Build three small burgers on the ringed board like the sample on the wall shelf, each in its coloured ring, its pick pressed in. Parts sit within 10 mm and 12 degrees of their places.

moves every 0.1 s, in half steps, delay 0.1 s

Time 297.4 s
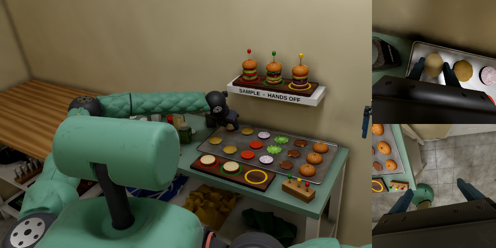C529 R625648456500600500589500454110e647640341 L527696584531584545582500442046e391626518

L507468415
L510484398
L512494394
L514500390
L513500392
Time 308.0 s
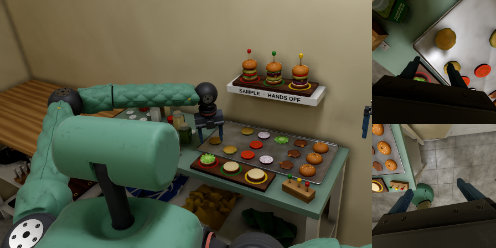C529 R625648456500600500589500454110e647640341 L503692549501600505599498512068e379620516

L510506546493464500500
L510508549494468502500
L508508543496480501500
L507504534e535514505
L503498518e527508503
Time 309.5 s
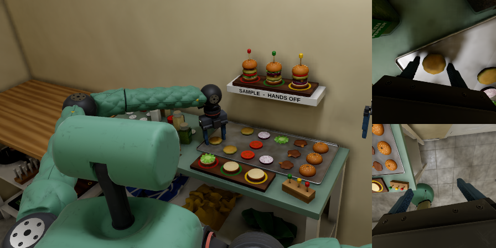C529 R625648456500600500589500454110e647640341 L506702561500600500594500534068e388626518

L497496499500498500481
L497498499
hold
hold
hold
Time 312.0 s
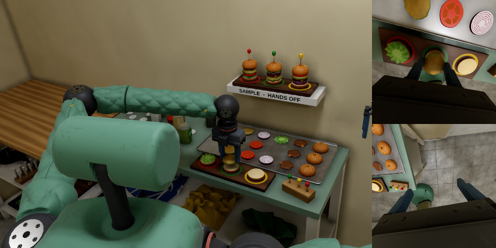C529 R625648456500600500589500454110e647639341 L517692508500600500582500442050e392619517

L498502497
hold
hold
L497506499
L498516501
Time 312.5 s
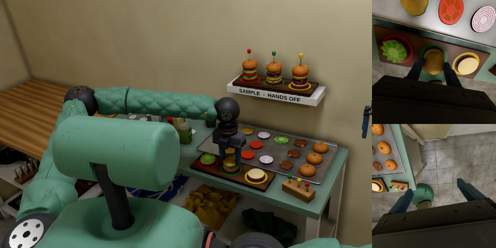C529 R625648456500600500589500454110e647639341 L517693508500600500582500443050e392619517

L498518501
L499510498500500500518
hold
hold
L497496499
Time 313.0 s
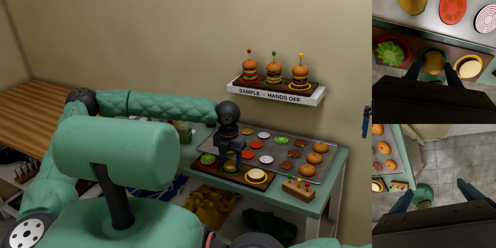C529 R625648456500600500589500454110e647639341 L517696508500600500582500443068e392621518

hold
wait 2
L504470499
L515446504
L545450513
L577476520e584500498
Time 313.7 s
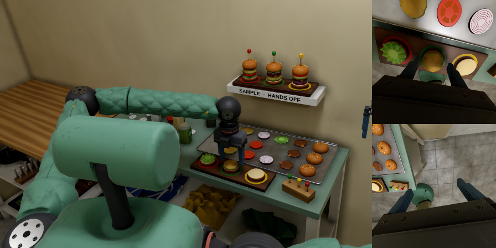C529 R625647456500600500589500454110e647640341 L522688510500600500582500443068e396618517

L597502528e607512497
L602522532
L590530528
L575524524
L555516516
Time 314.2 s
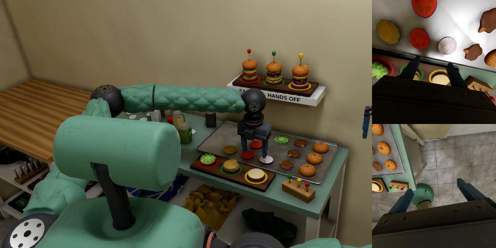C529 R625648457500600500589500454110e647639342 L544692517499600499582500443068e420623516

L538510510
L518504505
hold
hold
hold
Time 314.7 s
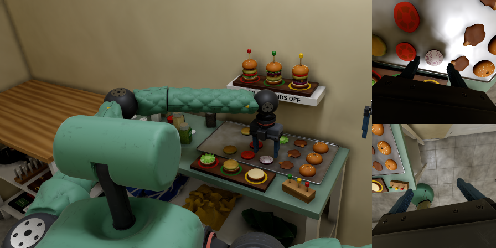C529 R625648456500600500589500454110e647639341 L551695519500600500582500443068e425624515

L496516498
L498534497
L499536498
L499526498
L497512499
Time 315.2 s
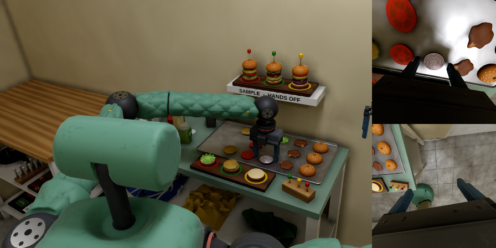C529 R625648456500600500589500454110e647639341 L552702519500600500582500443068e425628515

hold
hold
L498496497500500500477
hold
hold
hold
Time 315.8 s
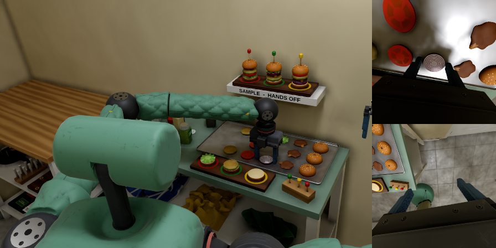C529 R625648456500600500589500454110e647639341 L551702519500600500582500443050e425629515

hold
L497496499500500500495
hold
hold
hold
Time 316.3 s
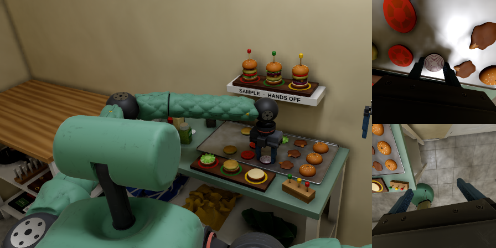C529 R625648456500600500589500454110e647639341 L551702519500600500582500443047e425629515

L495476493
L490456485e502480496
L478450464e491470497
L466460441
L458474425
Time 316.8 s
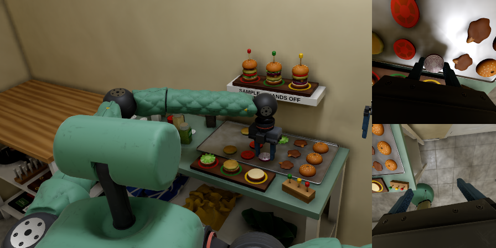C529 R625648456500600500589500454110e647639341 L548694512500600500582500443047e421622515

L454486423
L458492429
L466494441
L475496454
L483496468
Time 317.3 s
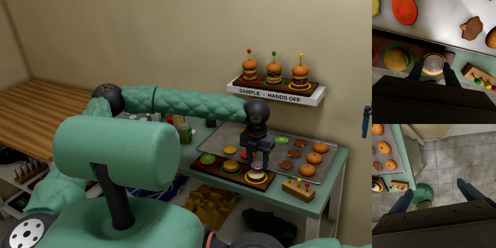C529 R625648456500600500589500454110e647639341 L539692497500600500582500443047e414619516

hold
L494496495
hold
hold
L499508498
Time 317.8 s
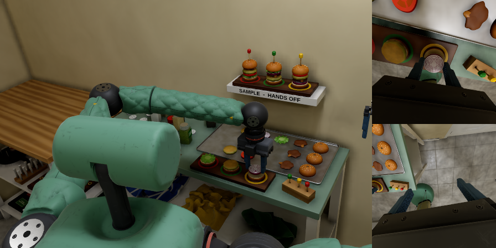C529 R625648456500600500589500454110e647639341 L537692494500600500582500443047e414619516

L500516500
L500516500
L497508499501500497521
hold
L497498499
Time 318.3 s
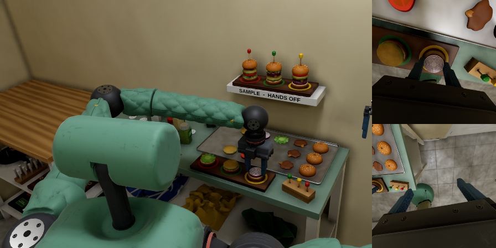C529 R625648456500600500589500454110e647639341 L537696494501600500582500443061e413621516

hold
hold
hold
L498470504e509488496
L496446515
L492450549
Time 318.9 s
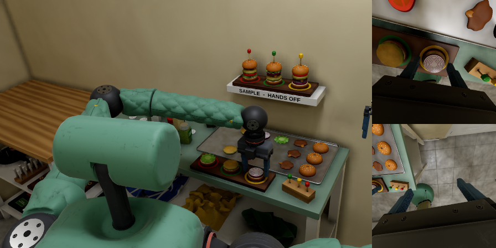C529 R625648456500600500589500454110e647639342 L537690496501600500582499443068e413618516

L492474583
L491504603500498500500
L491522603500498500492e505530507
L493530595e511528505
L494524582e515528504
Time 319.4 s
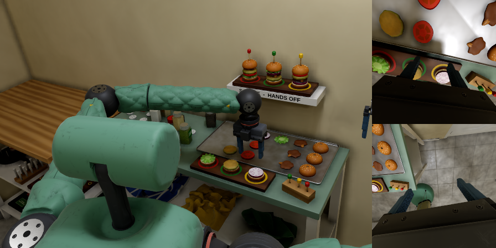C529 R625648457500600500589500454110e647639341 L536691518500600499582499443065e409621517

L493516561
L494510541
L496504519
hold
hold
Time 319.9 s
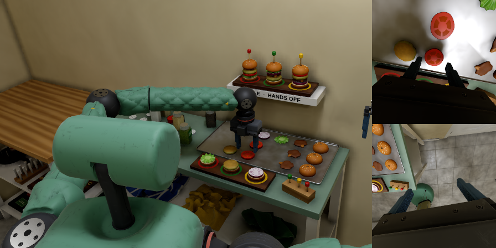C529 R625648456500600500589500454110e647639341 L535695530501600500582499443060e409624517

hold
hold
L499516498500498500500
L499534498
L499536498
L498522501
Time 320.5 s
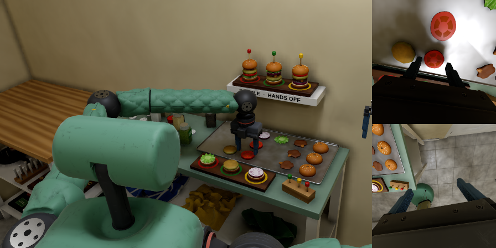C529 R625648456500600500589500454110e647639341 L536700530500600500583499444060e410627518

L497512499
hold
hold
L498496497500500500497
L498496497500500500496
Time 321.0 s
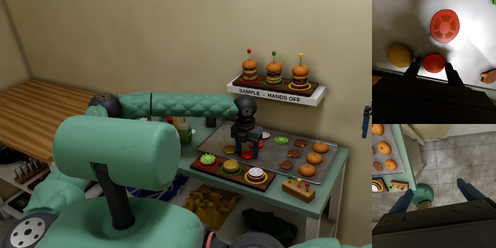C529 R625648456500600500589500454110e647639341 L536702530501600500583499444060e410628518

hold
L497496499500500500497
hold
L499498498500500500497
hold
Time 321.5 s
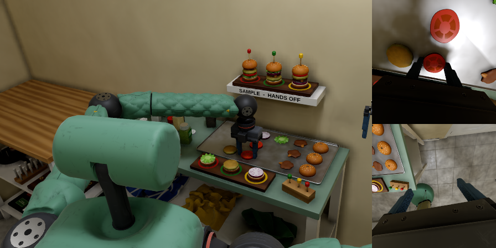C529 R625648456500600500589500454110e647639341 L536702530500600500583500444052e410628518

hold
hold
hold
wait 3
L486478497
L471462493
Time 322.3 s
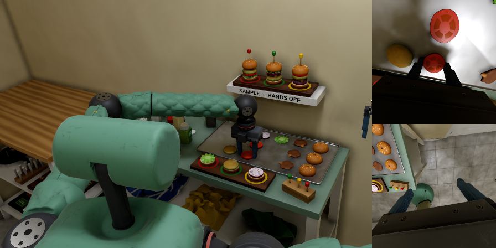C529 R625648456500600500589500454110e647639341 L534700530500600500583500444050e409628518

L446454489
L425460483500502500500
L410464482e424480499
L407472482500502500500
L407472482
